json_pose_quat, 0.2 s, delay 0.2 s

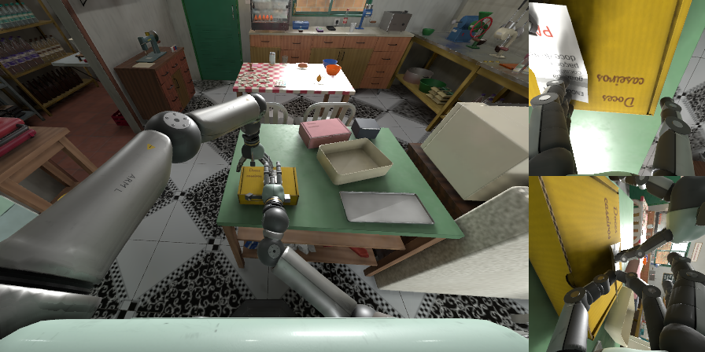R 579 -31 112, 93 0 -38, 38 0 93, 0, tips 0 -9 145, 23 78 145, 0 3 146, -23 78 145. L 674 42 87, 0 -4 -100, 3 100 -3, 126, tips 0 76 145, 23 -74 147, 0 -75 146, -23 -75 146. Base. Head 0 49. Camera 131 0 661, 66 0 -75, 0 -100 0
{"right": {"position": [0.579, -0.031, 0.112], "rotation": [0.395, 0.585, 0.588, 0.394], "gripper": 0.000, "thumb": [0.000, -0.009, 0.145], "index": [0.023, 0.078, 0.145], "middle": [0.000, 0.003, 0.146], "ring": [-0.023, 0.078, 0.145]}, "left": {"position": [0.674, 0.042, 0.087], "rotation": [0.002, 0.017, 1.000, -0.017], "gripper": 0.126, "thumb": [0.000, 0.076, 0.145], "index": [0.023, -0.074, 0.147], "middle": [0.000, -0.075, 0.146], "ring": [-0.023, -0.075, 0.146]}, "base": [0.000, 0.000, 0.000], "head": [-0.002, 0.850]}

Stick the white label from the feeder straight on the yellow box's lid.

{"right": {"position": [0.579, -0.030, 0.112], "rotation": [0.395, 0.584, 0.588, 0.395], "thumb": [0.000, 0.003, 0.139], "middle": [0.000, -0.016, 0.135]}, "left": {"position": [0.673, 0.043, 0.080], "rotation": [0.002, 0.017, 1.000, -0.011], "thumb": [0.000, 0.075, 0.145], "index": [0.023, -0.073, 0.147], "middle": [0.000, -0.074, 0.147], "ring": [-0.023, -0.074, 0.147]}, "head": [0.000, 0.849]}
